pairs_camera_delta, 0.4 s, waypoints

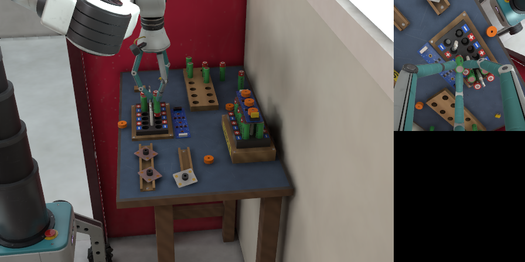R -112 -98 1452, 0 84 55, -49 -48 73, 14, tips 0 -12 199, 12 7 199, -12 6 199. Camera 804, -1 -84 -55

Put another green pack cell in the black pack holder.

position x=+1 y=+7 z=+5 rotation rx=-0.1 ry=+0.0 rz=+0.0 grip=-13 thumb thumb_x=+0 thumb_y=+6 thumb_z=-2 index index_x=-10 index_y=-6 index_z=-4 middle middle_x=+10 middle_y=-6 middle_z=-4
